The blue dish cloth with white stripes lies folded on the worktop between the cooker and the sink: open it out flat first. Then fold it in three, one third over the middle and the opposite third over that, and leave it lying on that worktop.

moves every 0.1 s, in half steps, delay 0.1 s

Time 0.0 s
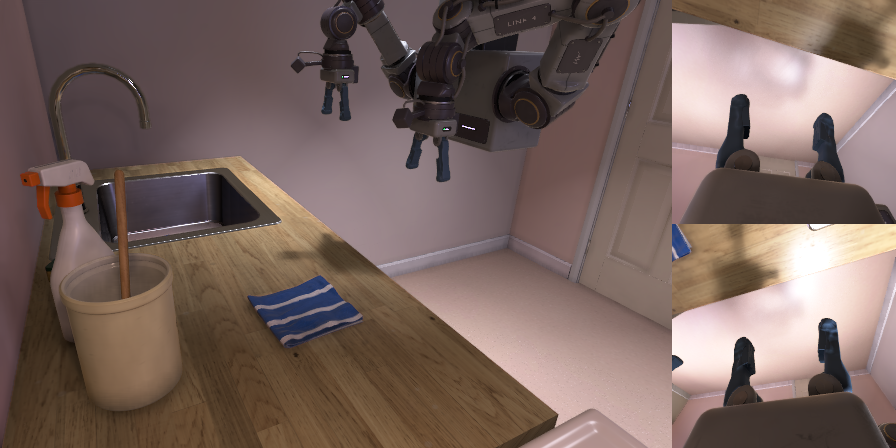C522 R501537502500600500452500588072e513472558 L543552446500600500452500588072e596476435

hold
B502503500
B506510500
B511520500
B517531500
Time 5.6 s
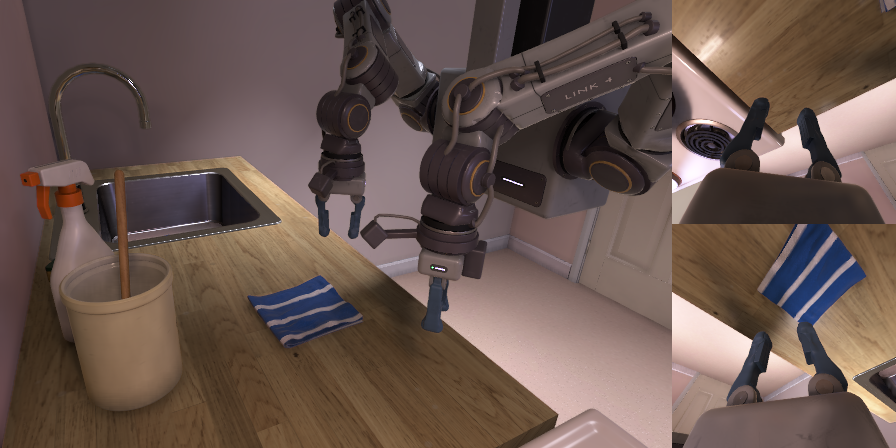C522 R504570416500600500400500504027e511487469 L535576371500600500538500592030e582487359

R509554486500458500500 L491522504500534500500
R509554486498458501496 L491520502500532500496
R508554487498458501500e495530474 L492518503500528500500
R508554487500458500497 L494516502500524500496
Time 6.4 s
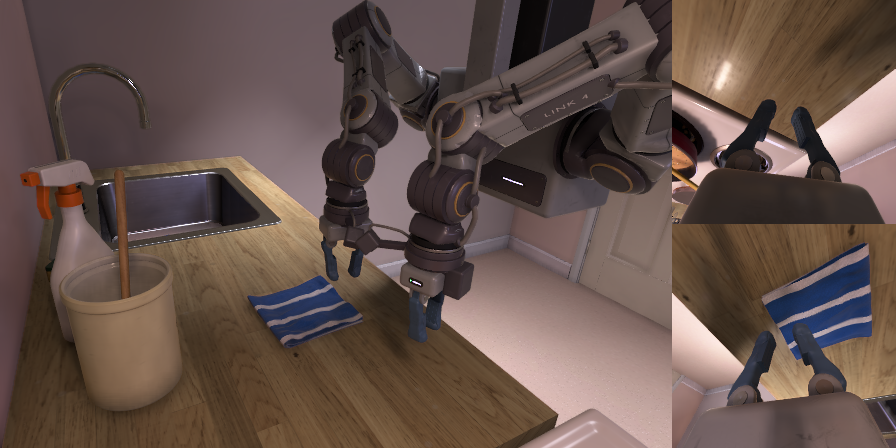C522 R507586411500600500408500460020e511495460 L532582371500600500565500576018e576490359

R504532492500476500500
R505526494498480501500
R504518495498486501500 L500500500500500500500
R502512499
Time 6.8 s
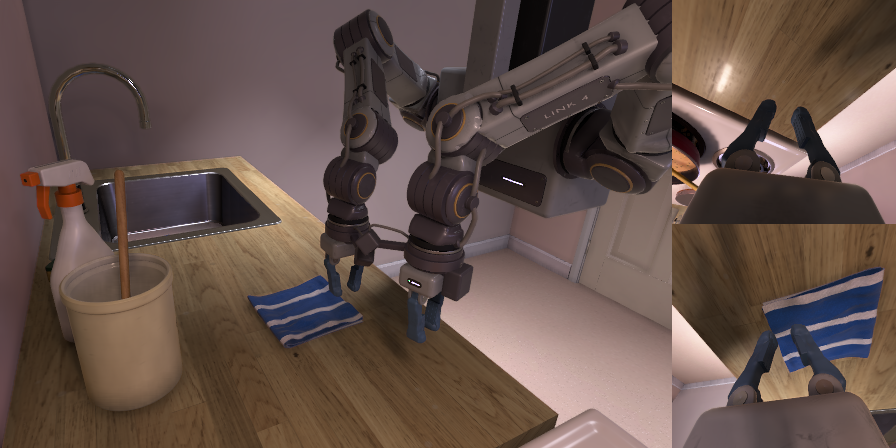C522 R508592410500600500415500448016e512499457 L532582372500600500566500575018e577490359

R500506500500496500500
R500504500
hold
hold
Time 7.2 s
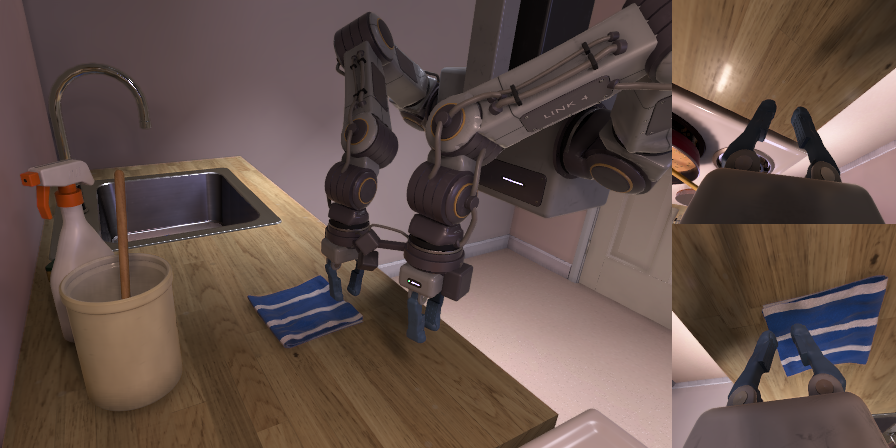C522 R508594410500600500417500445016e512499457 L532582372500600500566500575018e576490359

hold
R503512500
R506526501500502500500
R507540502
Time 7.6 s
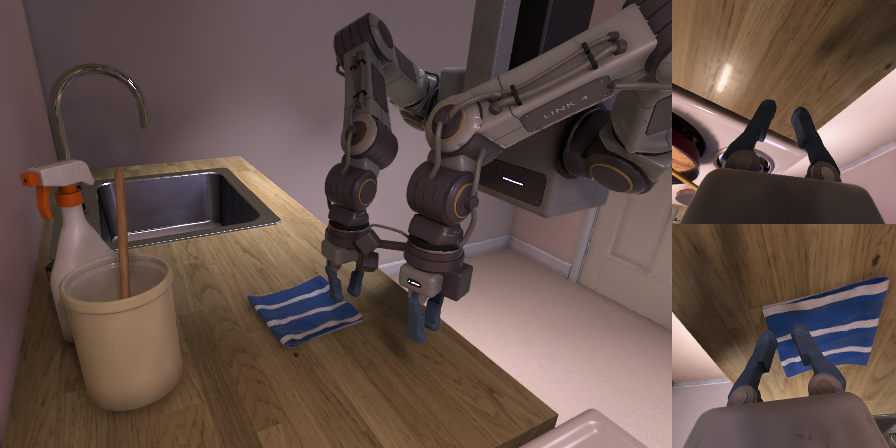C522 R508594410500600500417500445016e512500456 L532582372500600500566500575018e576490359

R507548502
R506544501500502500500
R503538500
R500528500
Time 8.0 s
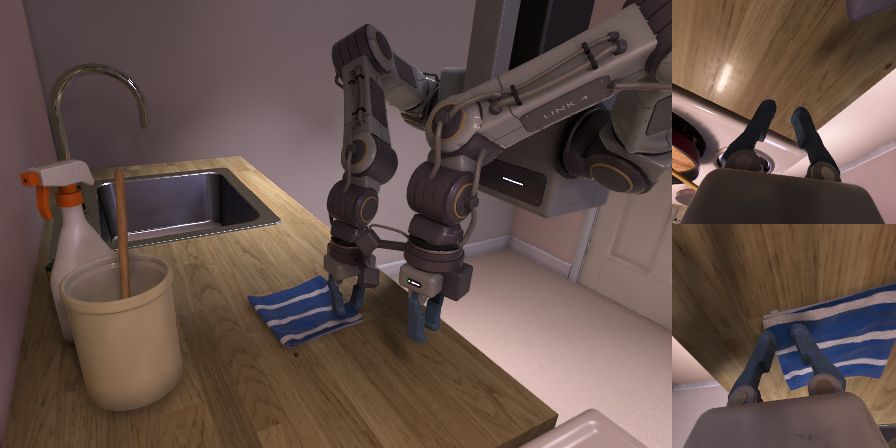C522 R509602410500600500416500446016e511505454 L532582372500600500566500575018e576490359

R500520500
R500512500500500500497
R500508500500500500496
R500508500500500500508
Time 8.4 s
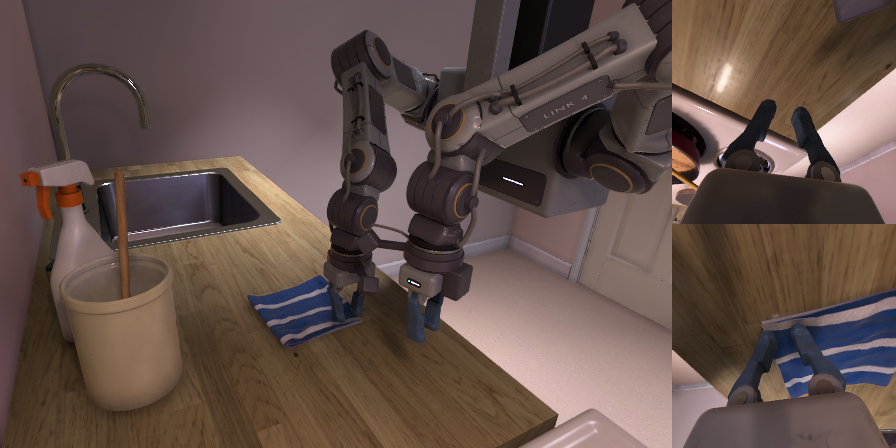C522 R509604410500600500416500446016e511506453 L532582372500600500566500575018e576490359

hold
hold
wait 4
R501506502498500501493
R501506502498500501493
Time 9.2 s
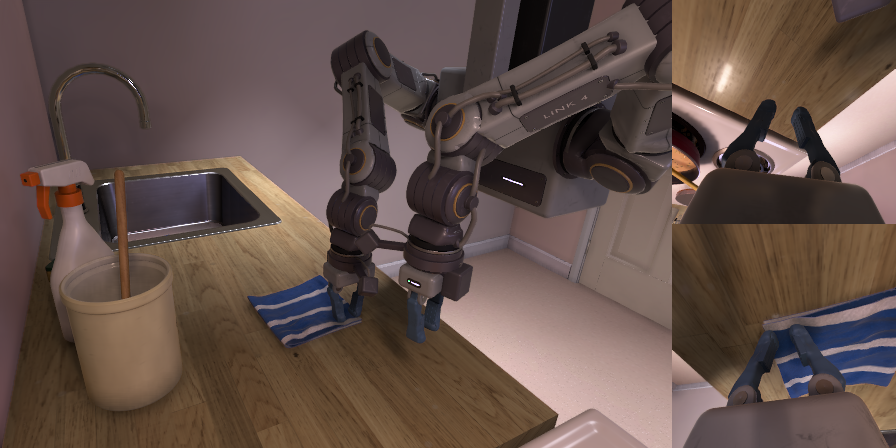C522 R509604410500600500416500446014e511506453 L532582372500600500566500575018e576490359

R501506502500500500493
R500506500500500500494
hold
R499504498500500500495
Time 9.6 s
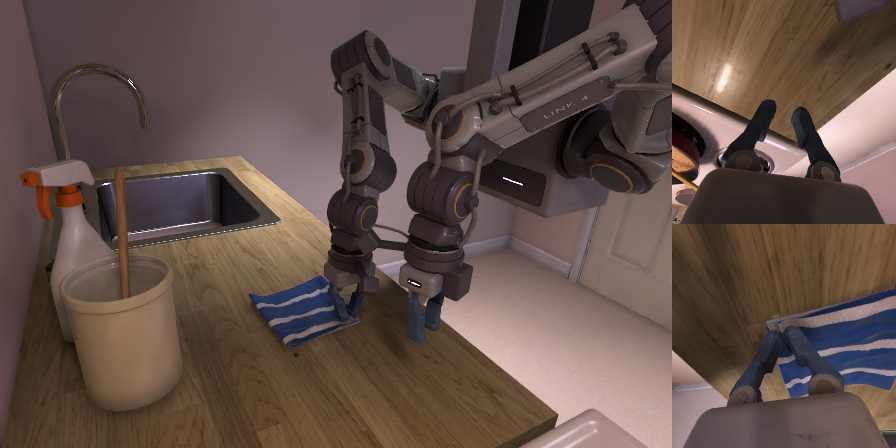C522 R509604410500600500416500446003e511506454 L532582372500600500566500575018e576490359

R500504500
hold
hold
hold
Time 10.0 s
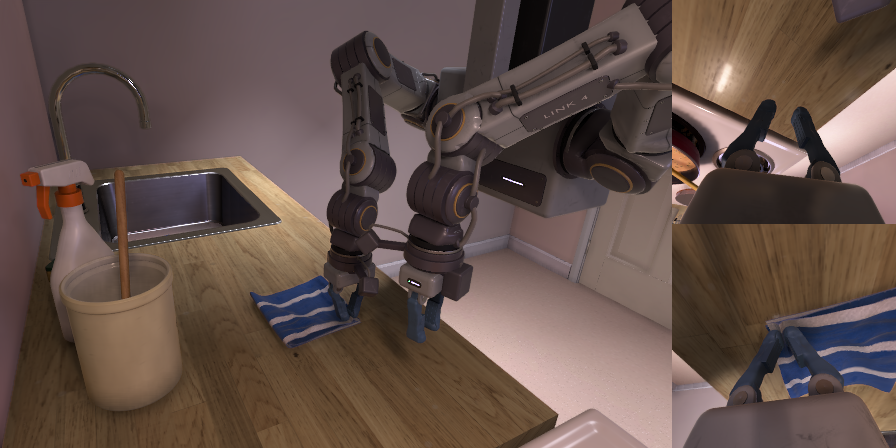C522 R509604410500600500416500446002e511507453 L532582372500600500566500575018e576490359

hold
R498498501
R498492501
R500484500
R500480500
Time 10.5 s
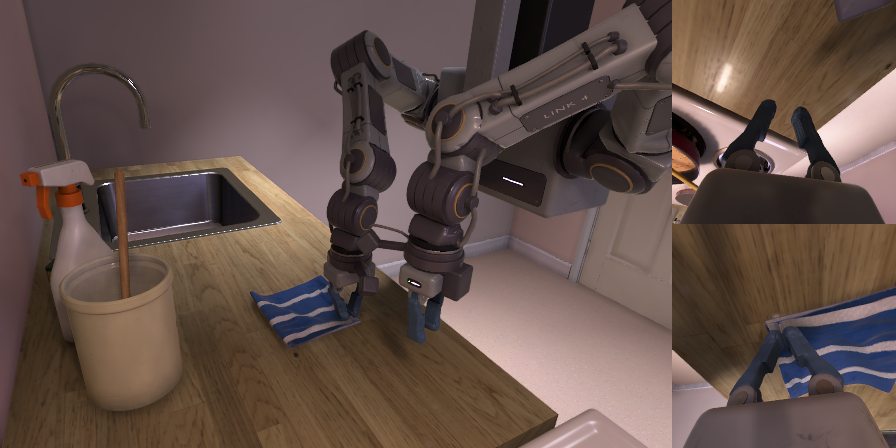C522 R509604410500600500416500446002e511506454 L532582372500600500566500575018e576490359

hold
hold
hold
hold
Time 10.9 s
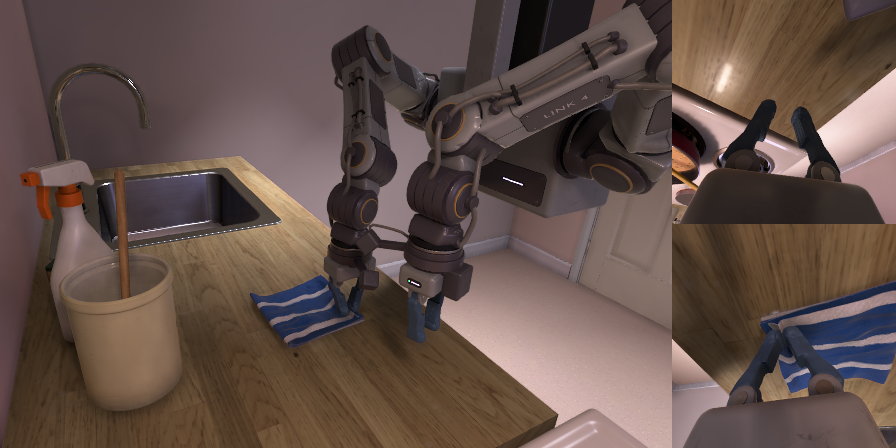C522 R509601410500600500416500446002e511504454 L532582372500600500566500575018e576490359

hold
R499498498500504500500
R497496500498508501500
R496494501497516500500
R494492502496522498500
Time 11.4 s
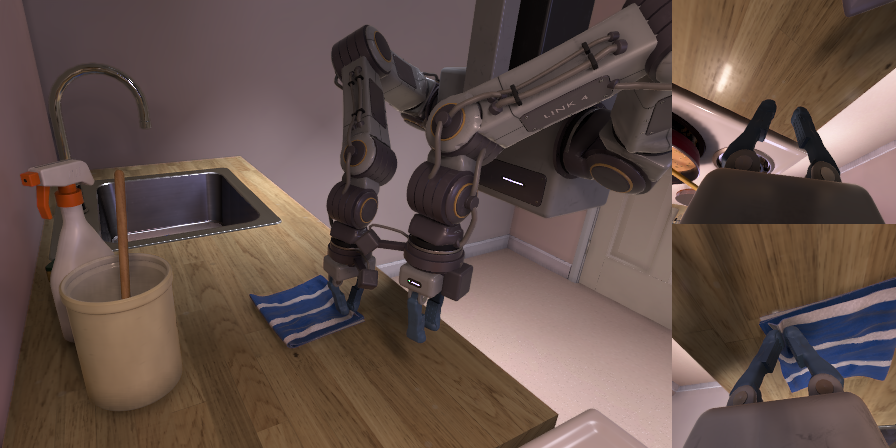C522 R509601410500600500415500448002e511504454 L532582372500600500566500575018e576490359

R491488502495528496500
R488486501495532496500
R488486501495532496500
R488486501495532496500
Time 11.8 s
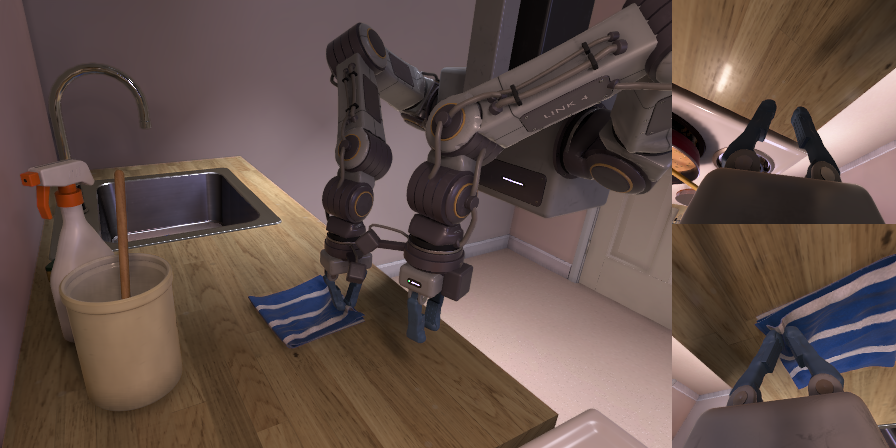C522 R507599410502600497407500463002e508503457 L532582372500600500566500575018e576490359

R487486502495532494500
R484484505494532492500
R478484507494534492500
R475482506493534490500e469502535
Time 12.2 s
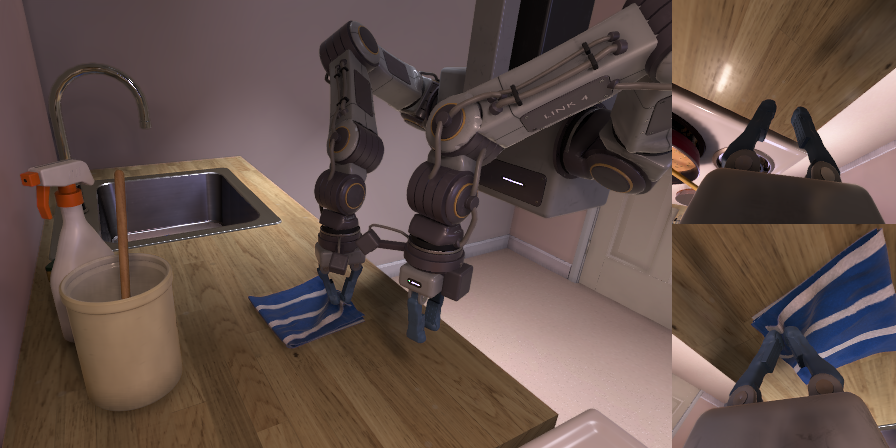C522 R505597411504600494403502477002e506503460 L532582372500600500566500575018e576490359

R470482507493534490500e468502538
R469480508493536488500e468504538
R467480509493536488500e471502539
R466480508493536488500e473504537
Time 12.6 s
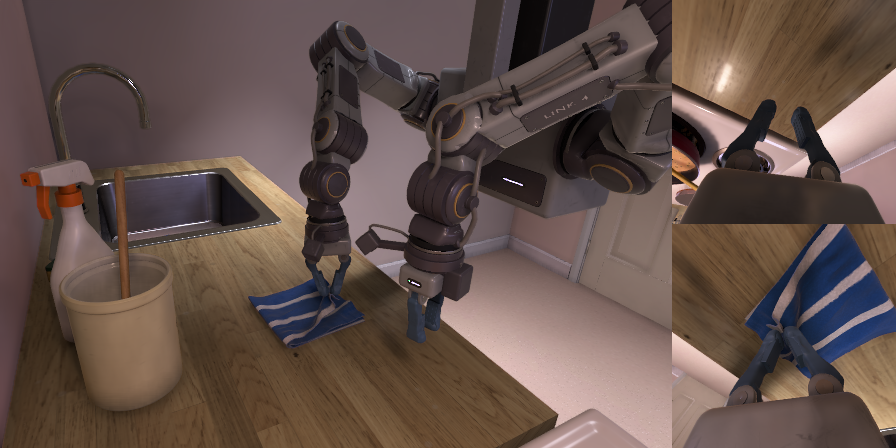C522 R500593412508599488400508499002e500503467 L532582372500600500566500575018e577490359

R466484508493536488500
R466486508495536486500
R469490508495536486500
R469492508498538487500 L498502504
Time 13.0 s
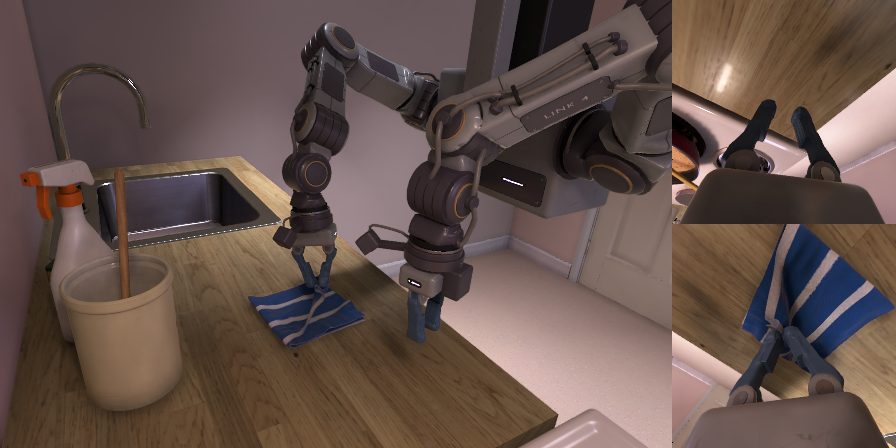C522 R495591413513598483403516517002e496504473 L532582372500600500566500575018e577490359

R472496509498538487500 L493504510500502500500
R473498507499538486500 L489506518500504500500
R473502507500540483500 L483508527500506500500
R472506506501544482500 L480512537500508500500
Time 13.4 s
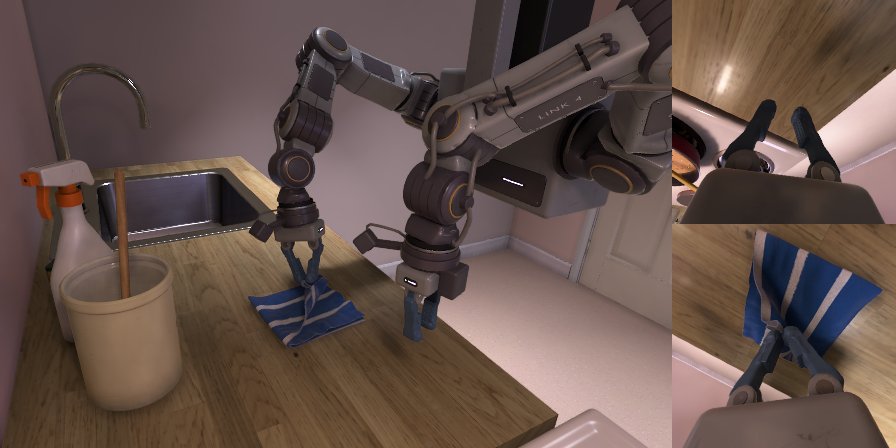C522 R491590414516597480409522534002e494505476 L531583373500600500567500574018e575490360

R472510506502546479500 L473514545500508500500
R470512507501548477500 L469516553500510500500
R470512507501548477500 L465518558500512500500
R473514507501548477500 L462518563500512500500
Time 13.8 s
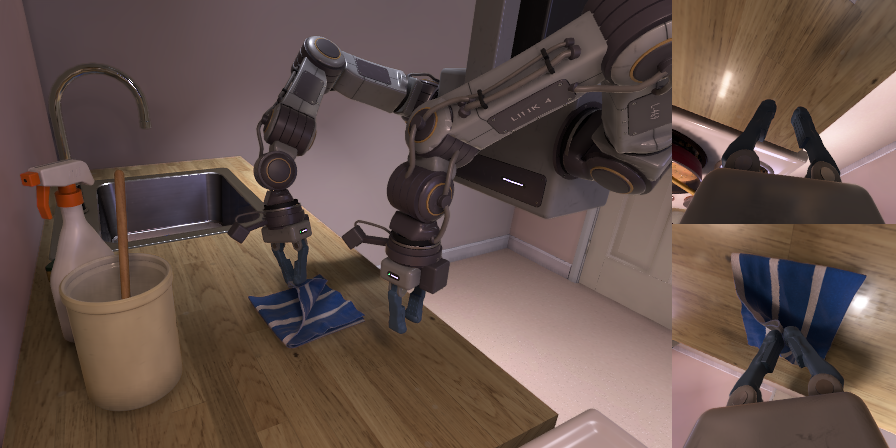C522 R487592415521595476423531556002e491509479 L527585380500600500570500571018e570491363

R473514507501546477500 L461520566500512500500
R475516506501546477500 L460520567500512500500
R476514505501544477500 L459520570500514500500
R478514504502542479500 L458520568501514502500
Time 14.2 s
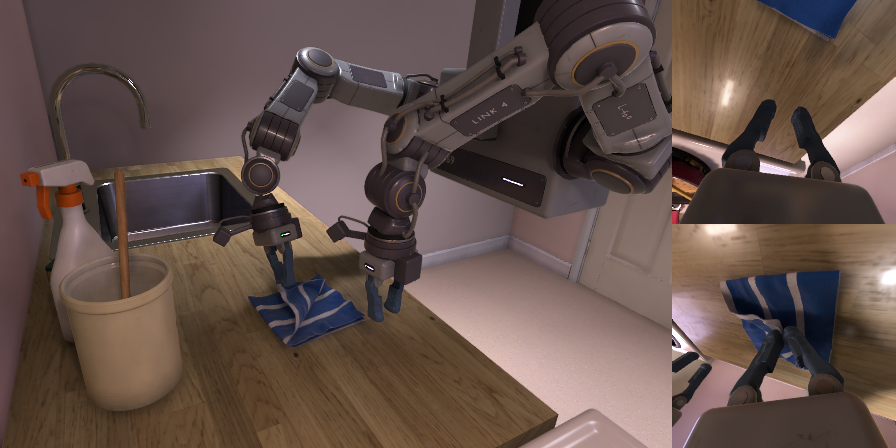C522 R482594416527591470447540575001e488515483 L520588392501600499575500566018e559494371

R481514504500536480500 L460520567501514502500
R481512504500532483500 L460520564501512502500
R485510503501526487500 L463518562500512500500e461526541
R490508503500520490500 L467516556500510500500e465526540
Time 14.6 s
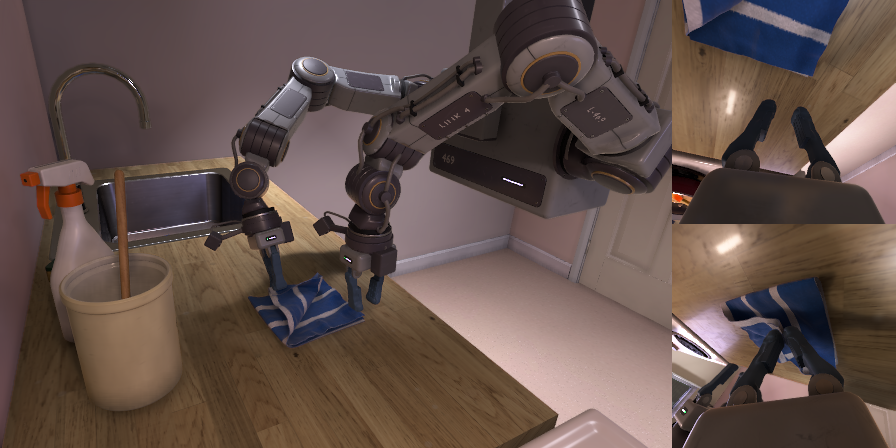C522 R479596417530589465466544583001e487519485 L514591402500600500580500560018e552497379

R494506502 L471514549500510500500
L475514541
L479510533501506502500
R499500498500502500500 L485508523
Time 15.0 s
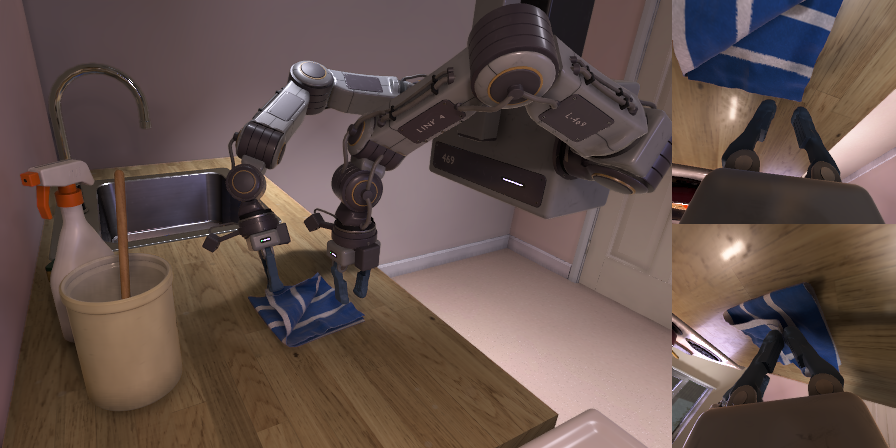C522 R478597417530588463471545584001e486520486 L509594409500600500582500557018e548500384

L492504516
R500500500 L496502508500502500500
hold
L498500501
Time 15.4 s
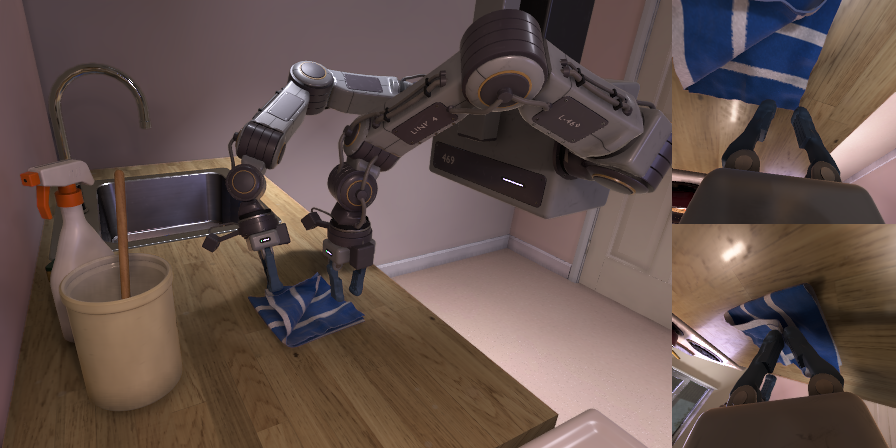C522 R478597417530588463472545585001e486520486 L508594411500600500583500556018e547501386

hold
hold
L503512500500498500500
L504526502500496500500
L508540504500494500500
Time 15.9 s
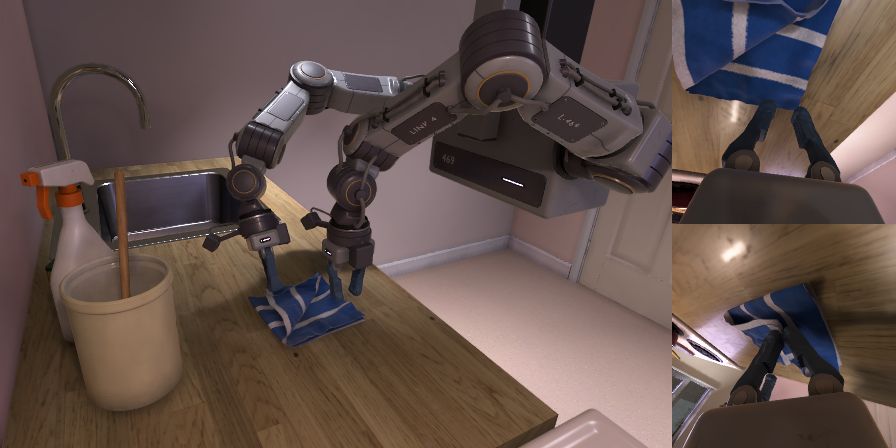C522 R478597417530588463472545585001e486520486 L508594411500600500583500556018e547501386

L506546505500494500500
L505544504
L503538500
L501528502
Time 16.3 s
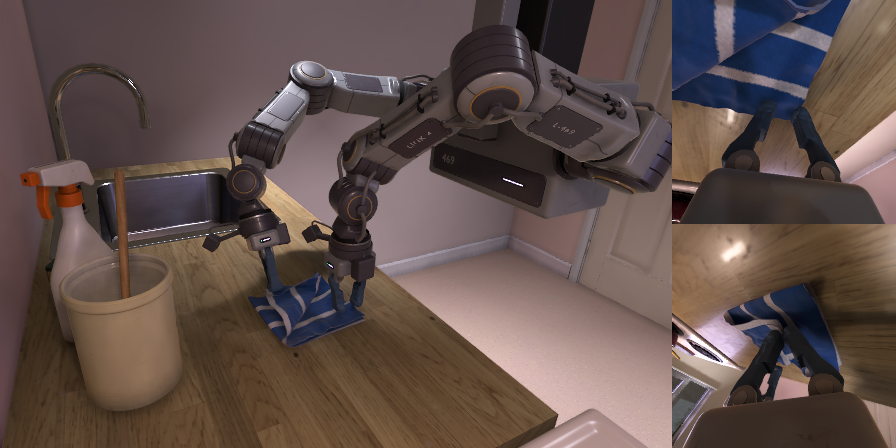C522 R478597417530588463472545585001e486520486 L509602411500600500581500558018e544506387

L500520500
L500512500
hold
hold
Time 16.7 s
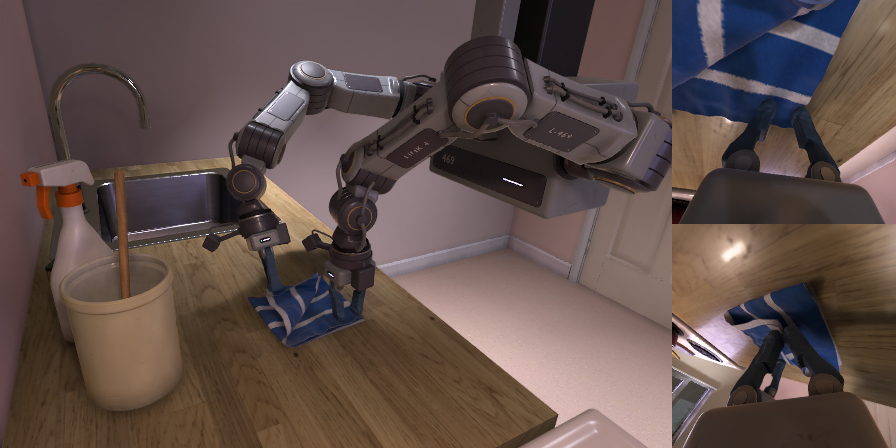C522 R478597417530588463472545585001e486520486 L509604411500600500581500558018e544507387

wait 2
L500506500500500500491
L500506500500500500491
L500506500500500500491
L500506500500500500492
L502504499500500500495
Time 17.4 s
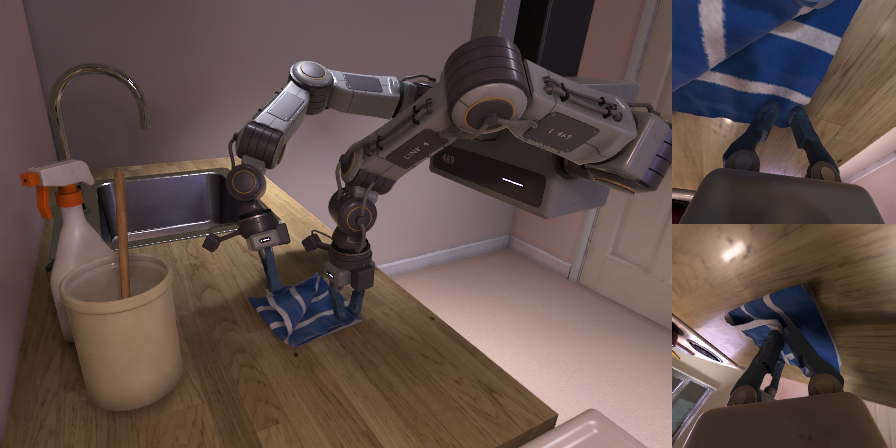C522 R478597417530588463472545585001e486520486 L509604411500600500581500558009e544508387

hold
hold
hold
hold
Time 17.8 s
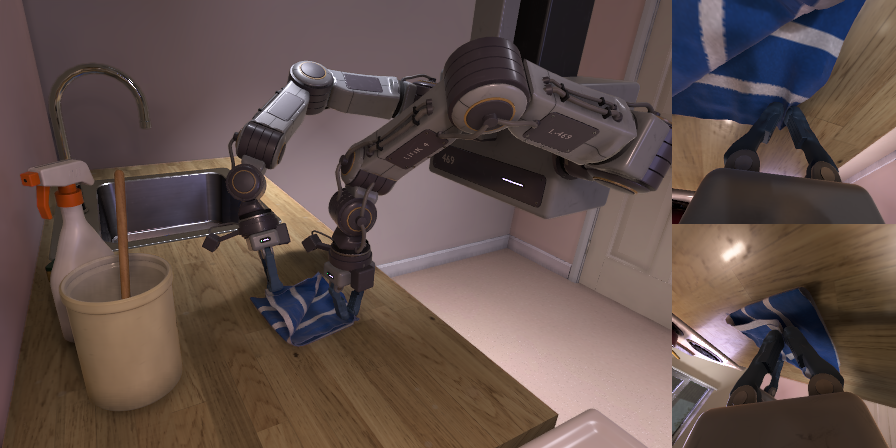C522 R478597417530588463472545585001e486520486 L509604411500600500581500558003e544508387

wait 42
L502498499
L502490499
L502484499
L500480500
hold
hold
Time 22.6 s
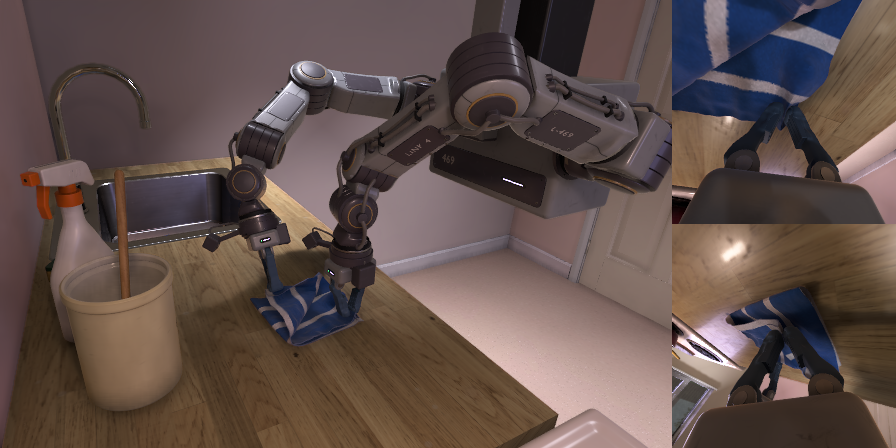C522 R478597417530588463472545585001e486520486 L509603411500600500581500558003e544506386

hold
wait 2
L500502500
L500506500
L500510500
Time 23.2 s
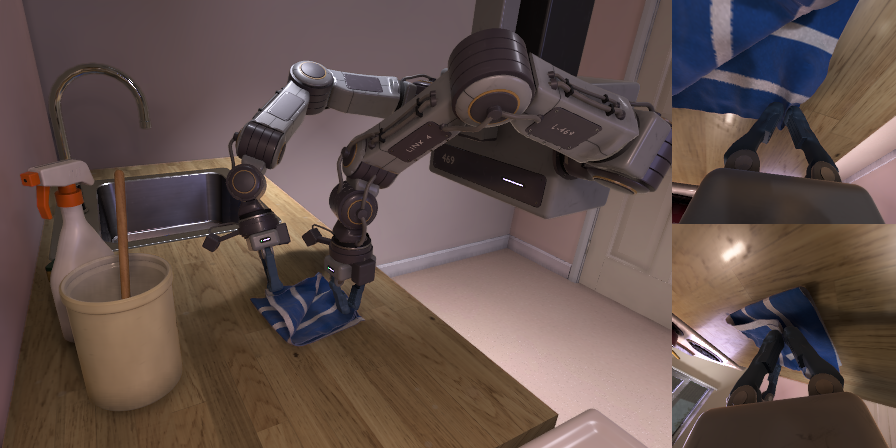C522 R478597417530588463472545585001e486520486 L509602411500600500581500558003e545506386

L500510500500500500512
L500508500
hold
hold
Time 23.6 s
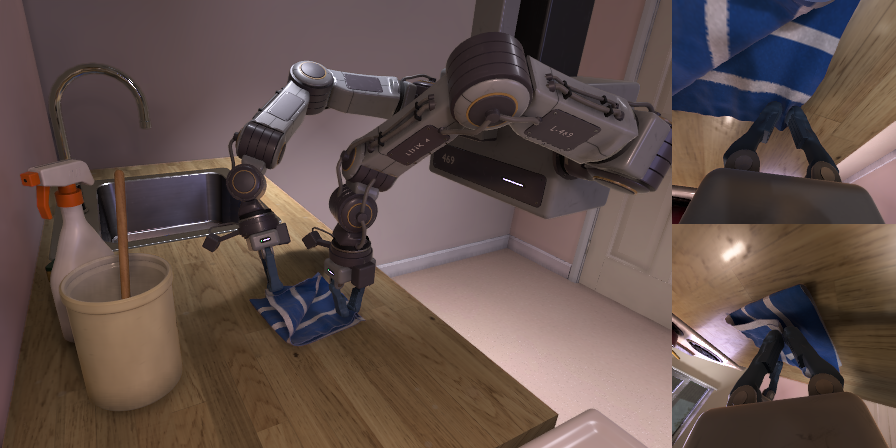C522 R478597417530588463472545585001e486520486 L509603411501600500581500558013e544507387

L500498500
L500486500
L500470500
L500458500
